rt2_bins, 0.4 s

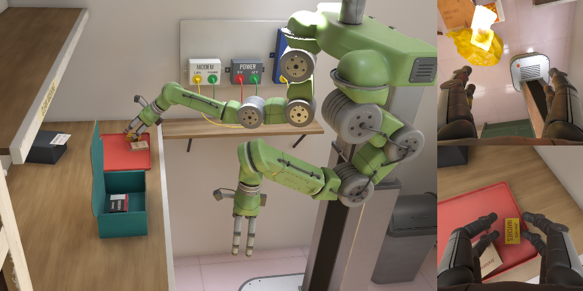R 634 -454 43, 63 -25 -74, -36 -93 0, 42, tips 18 -29 147, 18 29 147, -18 29 147, -18 -29 147. L 330 201 64, 4 -3 -100, -20 -98 2, 126, tips 18 74 147, 18 -74 147, -18 -74 147, -18 74 147. Base. Camera 577 1055 851, -17 -85 -50, -99 16 5

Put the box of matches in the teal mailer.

0 129 127 120 128 128 128 214 128 136 128 128 121 128 128 120 128 128 135 128 128 128 128 128 128 128 0 128 128 128 128 128 128 128 128 128 128 128 128 128 128 128
